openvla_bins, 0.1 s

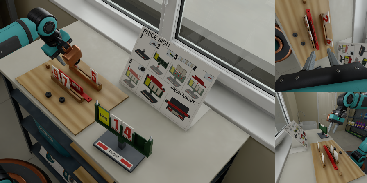R -294 -137 1282, 20 48 85, 65 -71 25, 39. Camera 1954, 6 -68 -73

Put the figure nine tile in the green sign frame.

116 125 141 118 121 135 90
